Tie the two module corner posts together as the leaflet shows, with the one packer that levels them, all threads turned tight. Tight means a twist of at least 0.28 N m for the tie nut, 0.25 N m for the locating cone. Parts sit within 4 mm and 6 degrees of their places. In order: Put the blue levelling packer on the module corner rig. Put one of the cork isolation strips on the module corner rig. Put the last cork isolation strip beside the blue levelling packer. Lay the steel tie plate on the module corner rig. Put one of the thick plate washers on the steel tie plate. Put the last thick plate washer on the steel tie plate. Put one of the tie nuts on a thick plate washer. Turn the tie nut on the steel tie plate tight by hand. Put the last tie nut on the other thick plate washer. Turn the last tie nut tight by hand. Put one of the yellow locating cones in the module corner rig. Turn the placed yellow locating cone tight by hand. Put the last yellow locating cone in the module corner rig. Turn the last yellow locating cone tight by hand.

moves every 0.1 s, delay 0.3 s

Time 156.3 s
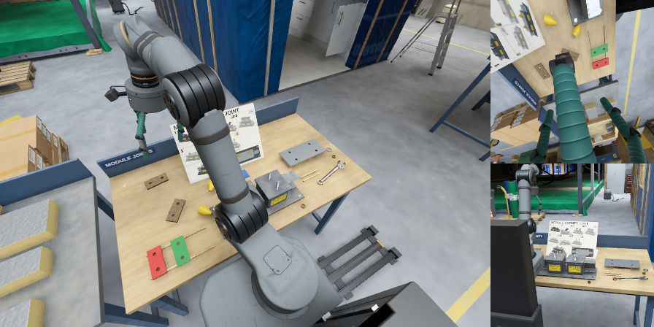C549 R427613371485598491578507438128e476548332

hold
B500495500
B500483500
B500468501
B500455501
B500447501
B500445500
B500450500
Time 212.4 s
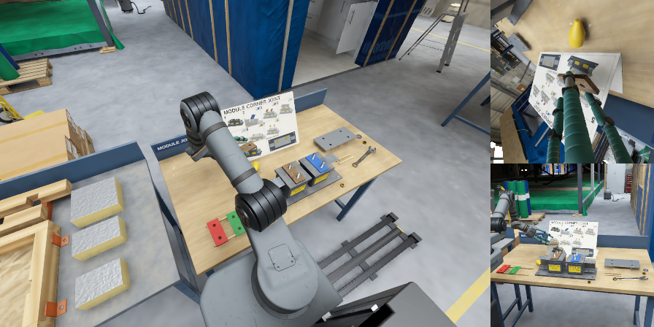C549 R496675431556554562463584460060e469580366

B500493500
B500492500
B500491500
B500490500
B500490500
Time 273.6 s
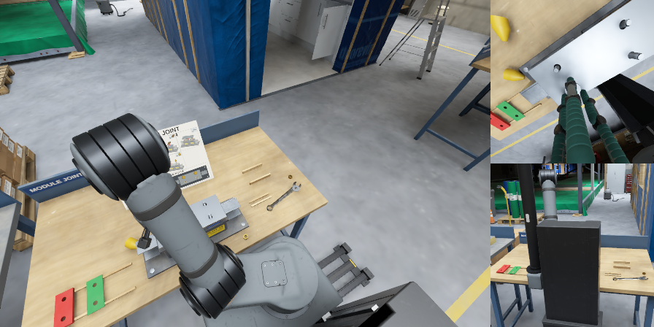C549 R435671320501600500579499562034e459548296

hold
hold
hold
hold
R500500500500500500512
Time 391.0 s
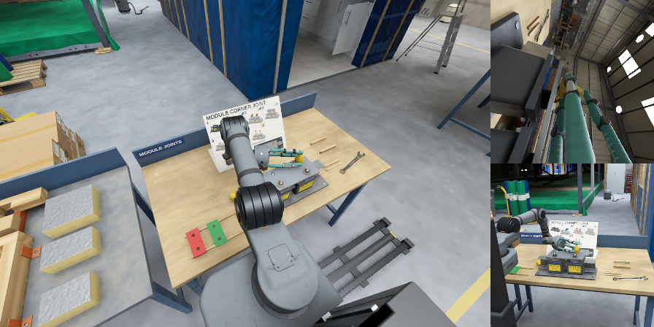C549 R558666403600500496503451587047e490611385

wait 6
R500500500500500500515
hold
hold
hold
hold
hold
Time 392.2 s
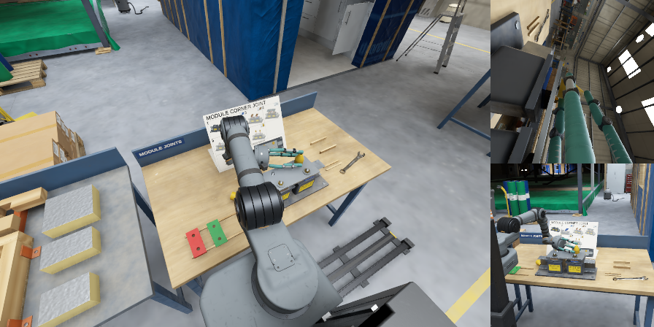C549 R558666403600500496503451587057e490611385

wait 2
R501501500500500506500
R502502499500500512500
R502501498501501516500
R502499499501501518500
R501499500501500519500
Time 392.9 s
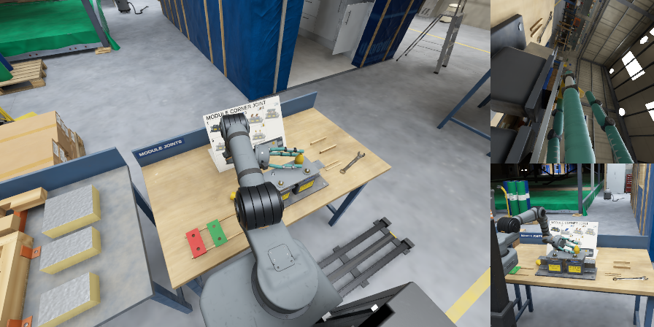C549 R559667403600508496507452587062e491605384

R502499499501500520500
R502499499500501520500
R502499499500501519500
R501500500501500519500
R501500500501500519500
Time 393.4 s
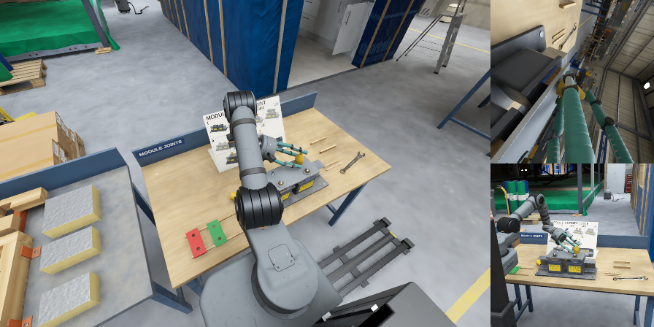C549 R560666402592539497522455586062e496586380

R501500500500500519500
R502501500500501519500
R501501500500501519500
R501501500501500519500
R501501500501500519500
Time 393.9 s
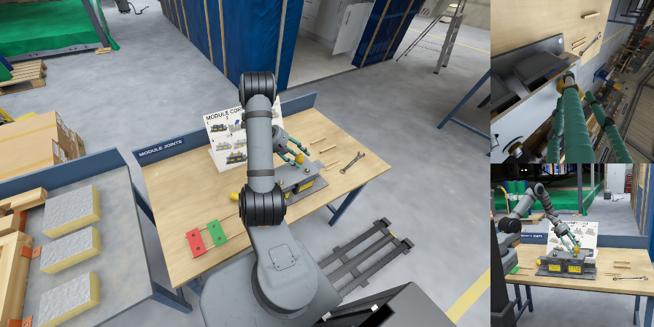C549 R560666402572569497537465586062e507568371

R500501500500500519500
R500502500500500520500
R500502500501500520500
R500502500501500519500
R499503500500500519500
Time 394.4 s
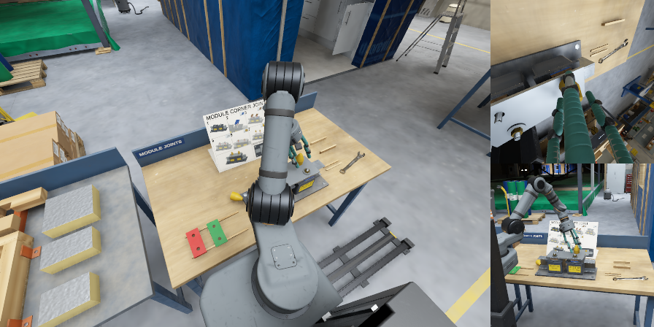C549 R560667402540592498548481585062e524558362

R498503500500500517500
R498503500500500515500
R498502499500500513500
R498502499500500510500
hold
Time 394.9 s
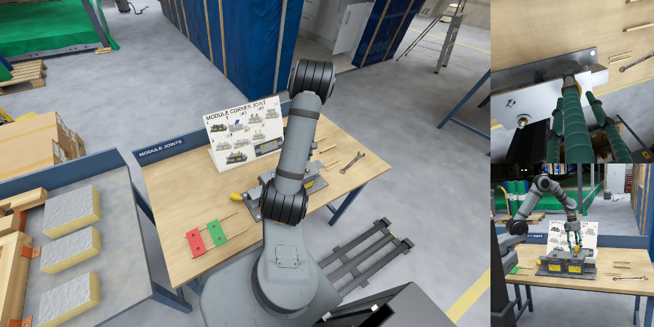C549 R560668403512599499552494585062e536556359

R499501500500500502500
hold
hold
hold
hold
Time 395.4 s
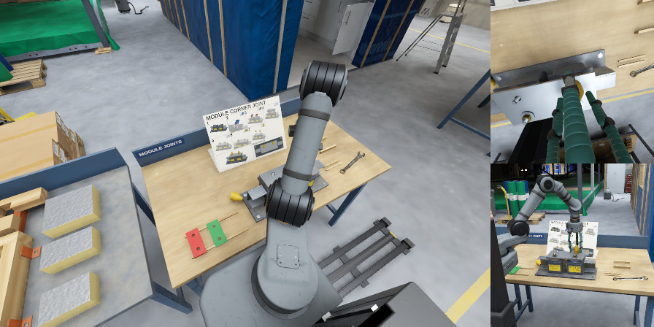C549 R559669403500600500552500585062e543557359

R501498500500500500486
R502496501500497500500
R502497501500480500500
R501499500500461500500
R500500500500453500500
R500500500500453500500
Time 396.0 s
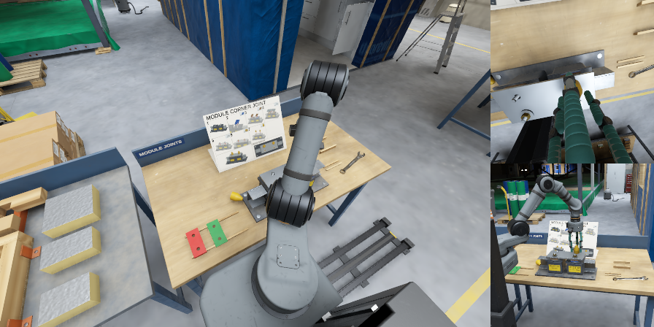C549 R560668403500600500547500588051e543557359

R500500500500453499500
R500500500500456499500
R500500500500473500500
R500501500500491501500
hold
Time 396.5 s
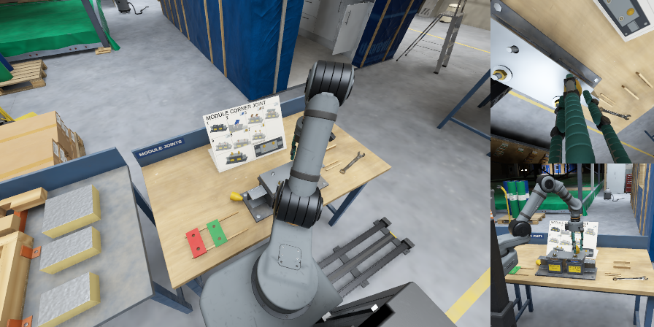C549 R560668403501600500463500593048e545557358

R500500500500500500500
R500499500500504500482
R499500500500522500500
R500500500500541500500
R500500500500550500500
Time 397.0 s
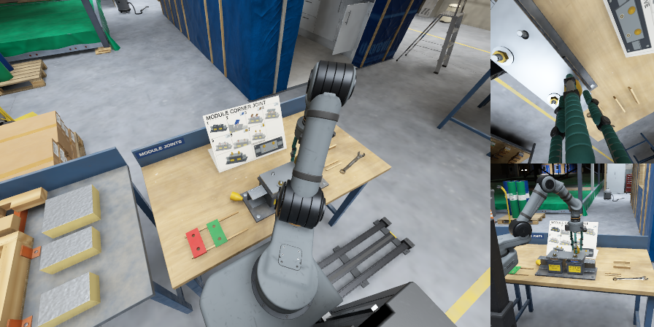C549 R560668403500600500450500587048e546557358

R500500500500552500500
R500500500500551500500
R500500500500551501500
R500500500500551501500
R501500500501551501500
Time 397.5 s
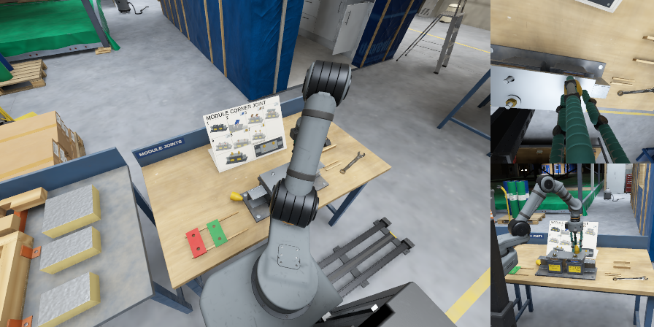C549 R560668403500600500536500593039e544557359

R501500500501551501500
R501500500501551501500
R500500500501552501500
R500500500501552501500
R500500500501551500500
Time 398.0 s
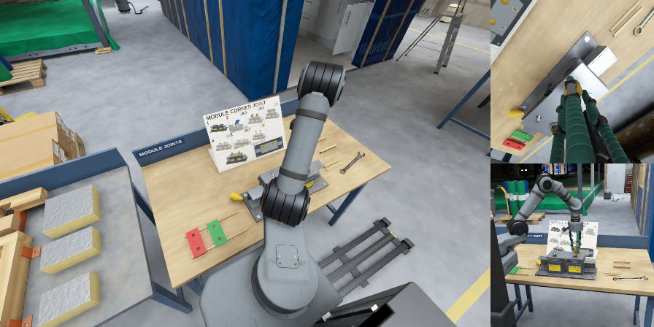C549 R560668403500600499595500532039e542558359

R501500500501551500500
R501500500501551500500
R501500500501551500500
R501500500502551500500
R501500500502551500500
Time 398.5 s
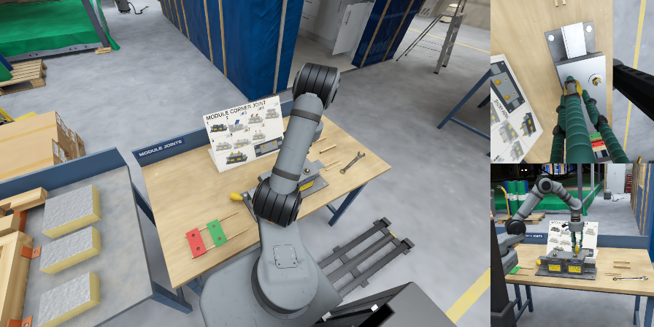C549 R560668403500600499573499432038e539559360

R501500500501552500500
R501500500501551500500
R500500500501551500500
R500500500500551500500
R501500500500551500500
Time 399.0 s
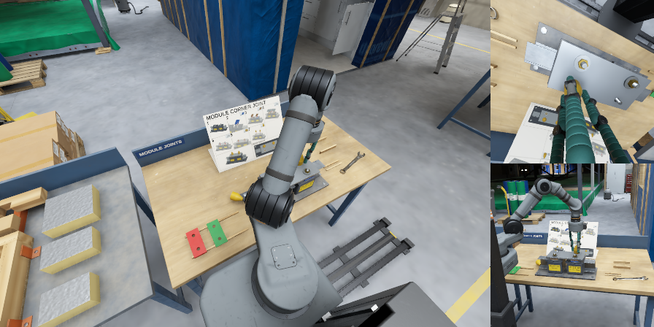C549 R560668403499600500493500400038e538560359

R501500500501552500500
R501500500501552500500
R500500500501551500500
R501500500501551500500
R501500500501548500500
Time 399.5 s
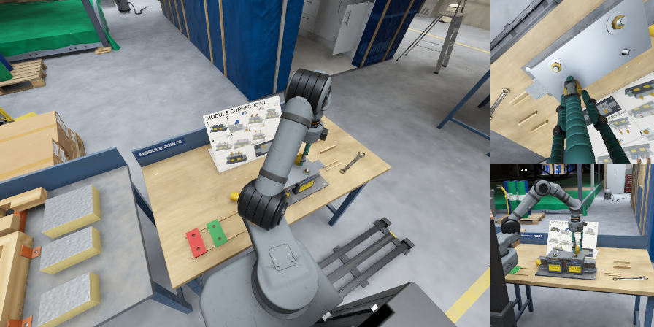C549 R560668403500600500413500450038e535562359

R501500500501529500500
R501500500501510500500
hold
hold
R500500500501477500510
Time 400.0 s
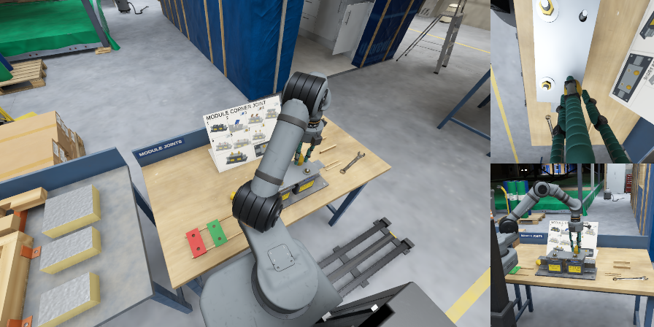C549 R560668403500600499403500522039e534564359

R500500500500455500508
R501500500500447500500
R500500501501446500500
R499500500501447500500
R499500500500447500500
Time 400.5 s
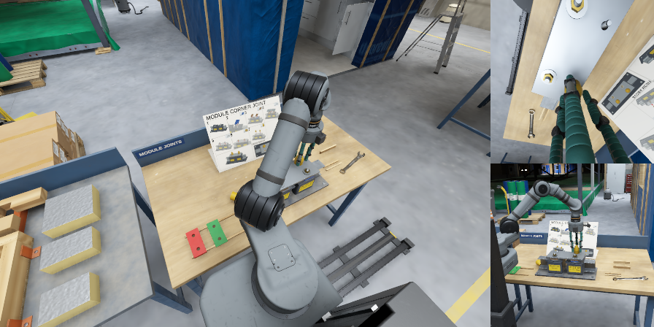C549 R560668403500600499402500480047e534563359

R500500500500447500500
R500500500500448500500
R500500500500448500500
R500500500500447500500
R500500500500447499500
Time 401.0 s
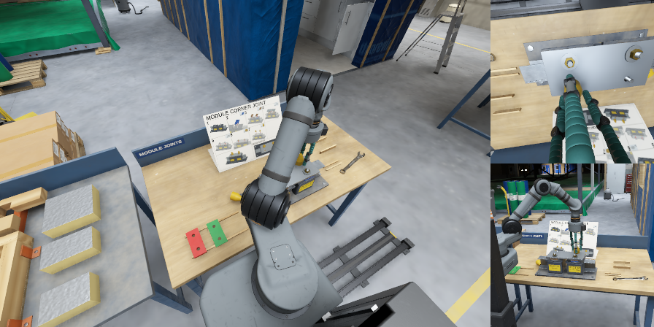C549 R560668403500600500465500406047e536561359

R500500500500448499500
R500500500499448500500
R500500500499447500500
R500500500500447500500
R500500500500448500500
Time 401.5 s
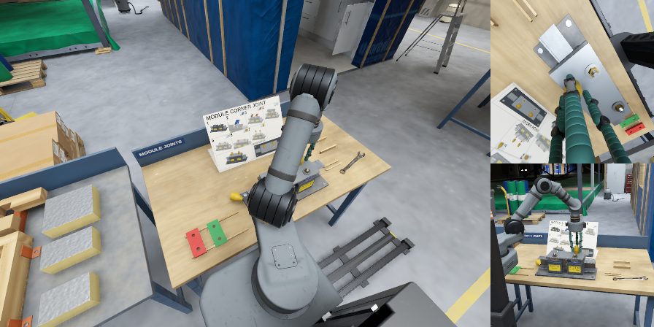C549 R560668403500600500568500427047e539559359

R500500499499448500500
R500500500499447500500
R500500500500447500500
R500500500500447500500
R500500500500448500500
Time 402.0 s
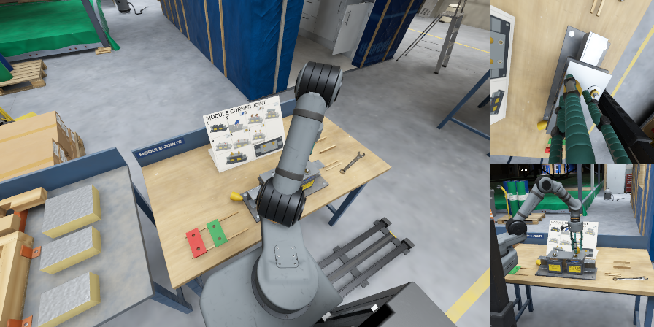C549 R560668403500600500600500508047e540558359

R500500500499448500500
R500500500499448500500
R500500500500448500500
R500500500500447500500
R500500499500447500500
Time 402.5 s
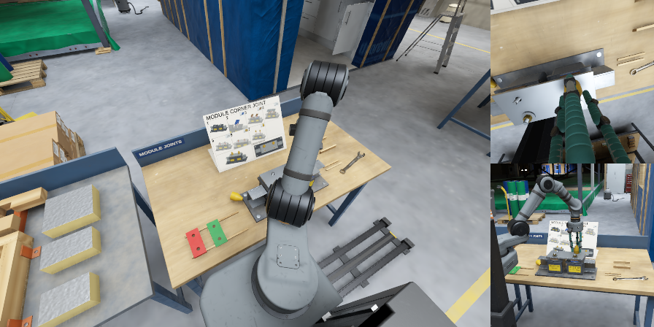C549 R560668403500600499546500589047e543557359

R500500500500447500500
R500500500500451500500
R500500500500470500500
R500500500500490500500
hold
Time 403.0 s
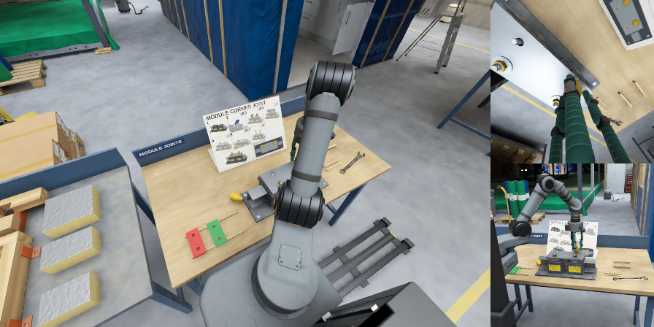C549 R560668403500600500450500587047e546557358

hold
R500500500500524500483
R500500500500547500500
R500500500500554500500
R500500500500555500500
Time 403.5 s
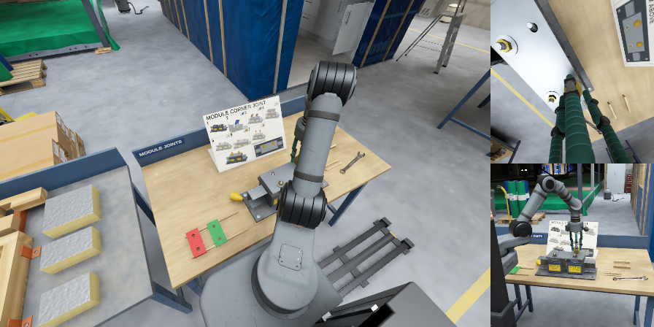C549 R560668403500600500439500580047e547557358

R501500500500555500500
R501500500501555501500
R501500500501555501500
R500500500500555500500
R500500500500555500500
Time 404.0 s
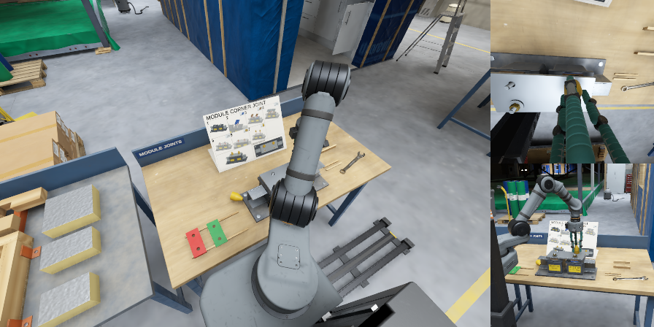C549 R560668403500600500547500588039e544557359

R500500500501555501500
R501500500501554501500
R501500500501554501500
R500500500501555500500
R500500500501555500500
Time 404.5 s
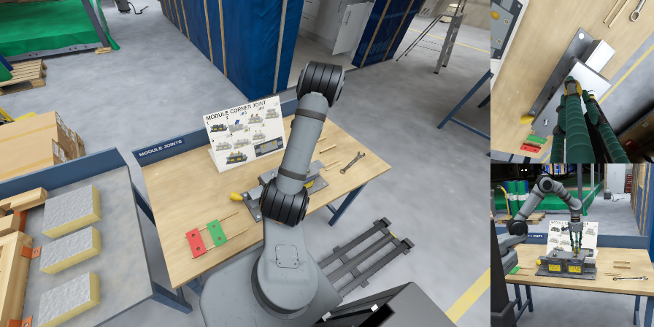C549 R560668403500600499599500514038e542558359

R500500500501555500500
R500500500501555500500
R500500500502554500500
R500500500502554500500
R500500500501555500500
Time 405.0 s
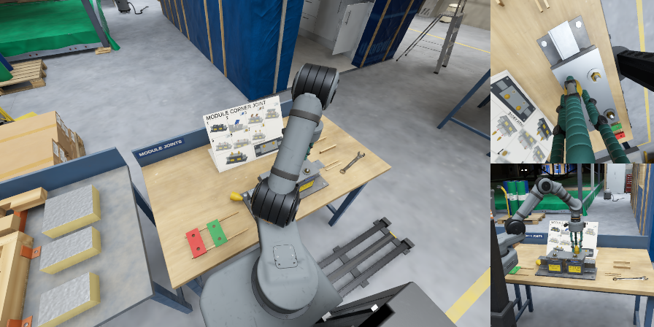C549 R560668403500600499562499421038e539559360

R500500500501555500500
R500500500501555500500
R500500500501555500500
R500500500501554500500
R501500500501554500500
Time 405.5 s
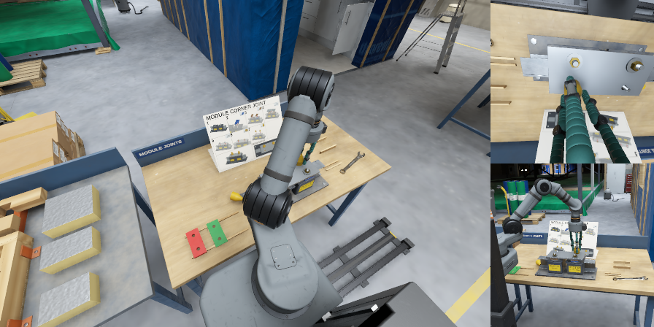C549 R560668403500600499463499407038e537561359

R501500500501555500500
R501500500501555500500
R501500500501555500500
R501500500501551500500
R501500500501531500500
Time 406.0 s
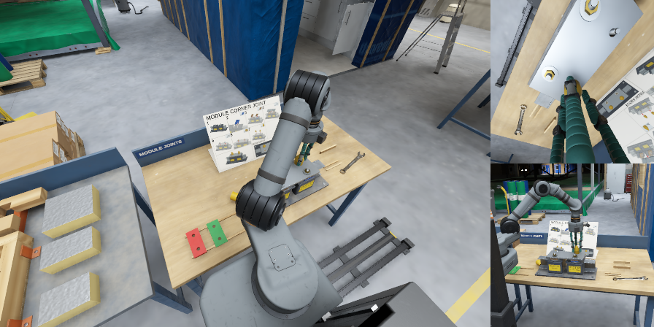C549 R560668403500600499401500485038e535563359

R501500500501511500500
hold
hold
R501500500501476499510
R501500500501453499508
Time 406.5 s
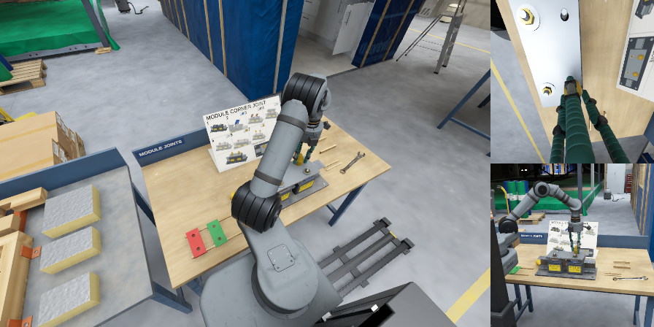C549 R560668403500600499410500544038e534564359

R500500500500445500500
R499500501500445500500
R499500501500445500500
R500500500500445500500
R500500500500446500500
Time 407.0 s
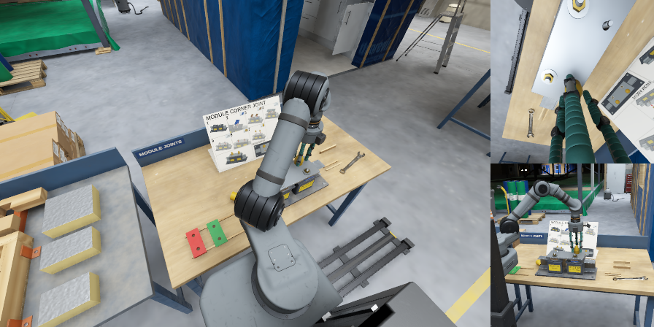C549 R560668403500600500402500479047e534563359

R500500500500446500500
R500500500500445500500
R500500500500445500500
R500500500500445500500
R500500500500445500500
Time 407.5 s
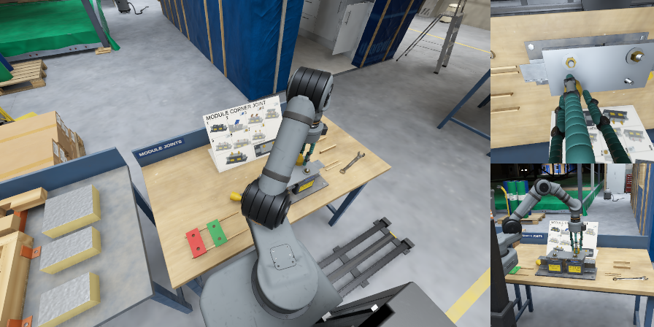C549 R560668403500600500479500402047e537561359

R500500500499446500500
R500500500499446499500
R500500500500445500500
R500500500500445500500
R500500499500445500500
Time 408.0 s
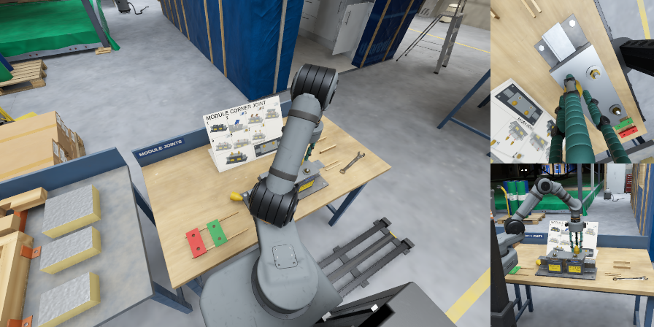C549 R560668403500600500567500425047e539559360

R500500499499446500500
R500500500499446500500
R500500500500445500500
R500500500500445500500
R500500500500445500500
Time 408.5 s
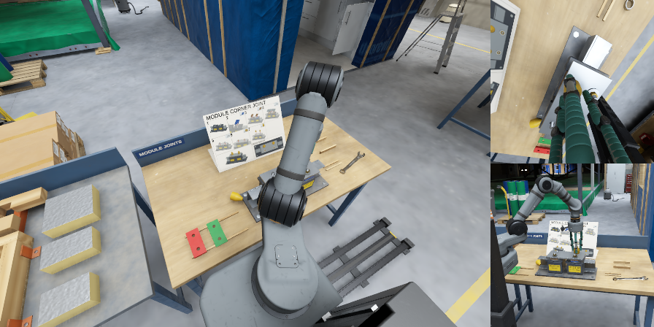C549 R560668403500600499595500530047e541558359

R500500500500446500500
R500500500500446500500
R500500500500445500500
R500500500500445499500
R500500500500446499500
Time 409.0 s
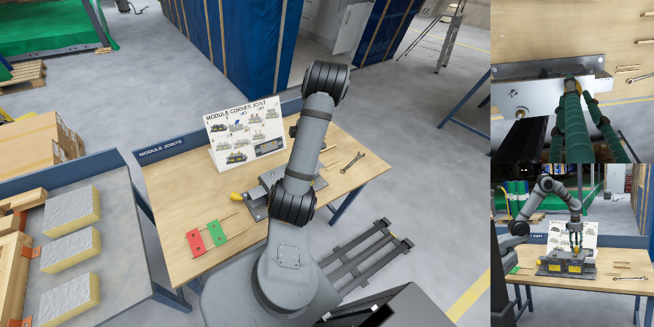C549 R560668403500600500521500598047e544557359

R500500500499450500500
R500500500499468500500
hold
hold
R500500500
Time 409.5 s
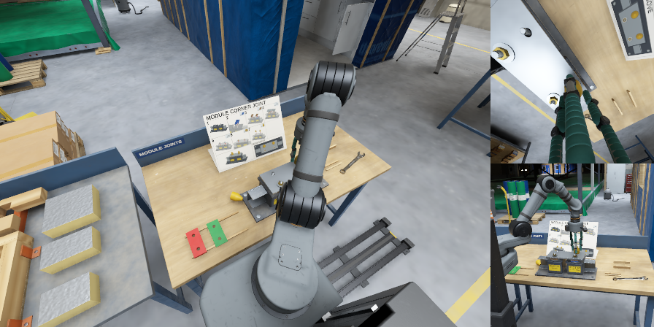C549 R560668403500600500439500579047e547557358

R501500500500504500483
R501500500500523500500
R500500500500544501500
R500500501501553500500
R500500500500555500500
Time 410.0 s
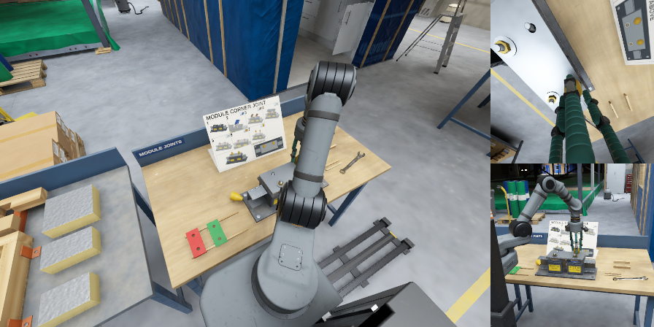C549 R560668403500600500441501581044e547557358

R500500500500555500500
R500500500500555500500
R500500500501555500500
R500500500501554500500
R500500500501554501500
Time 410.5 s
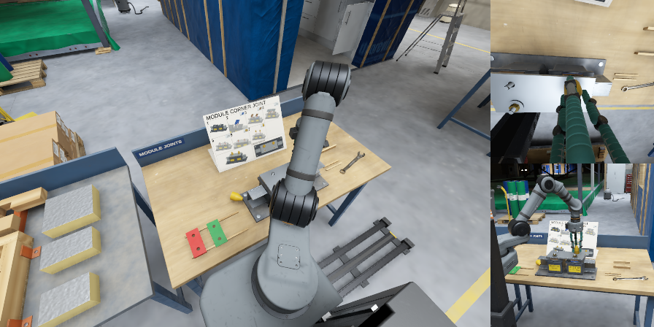C549 R560668403500600499547500588039e544557359

R500500500501555501500
R500500500501555500500
R500500500501554500500
R500500500501554500500
R500500500501555500500
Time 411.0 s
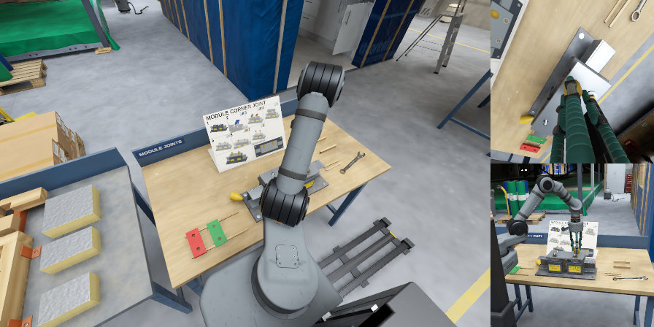C549 R560668403500600499600500504039e541558360

R500500500501555500500
R500500500502555500500
R500500500502555500500
R500500500501554500500
R501500500501554500500
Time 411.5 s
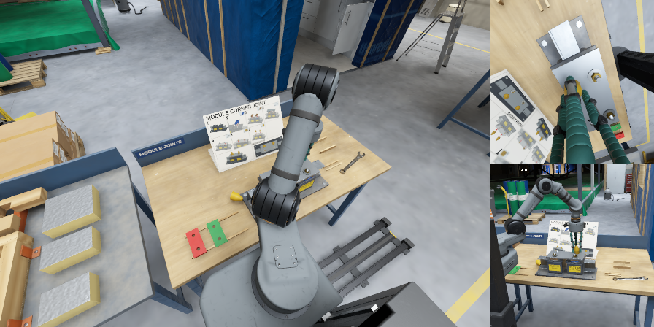C549 R560668403500600499554499416039e539560360

R501500500501555500500
R501500500501555500500
R500500500501555500500
R500500500501555500500
R501500500501554500500
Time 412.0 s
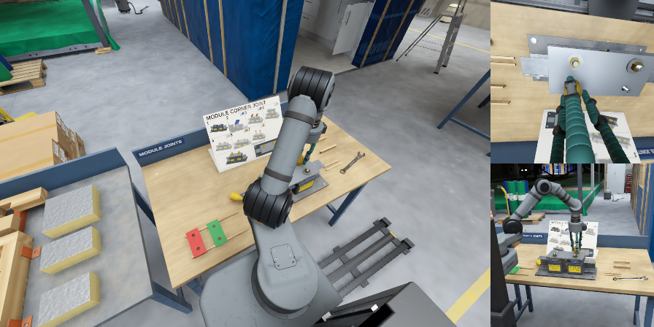C549 R560669403500600499464499407039e537561360

R501500500501554500500
R501500500501555500500
R501500500501555500500
R501500500501551500500
R501500500501531500500
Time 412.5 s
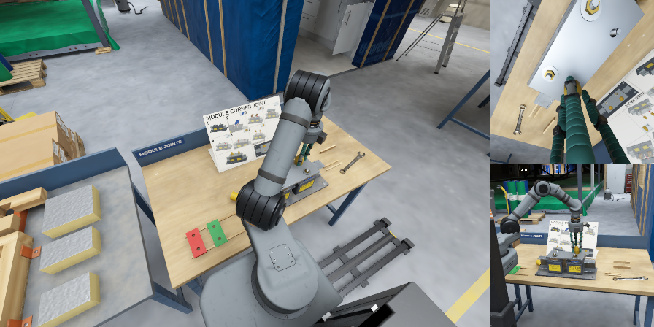C549 R560669403500600499401499484039e535563359

R501500500501510500500
hold
hold
R501500500501477499510
R501500500501454499508
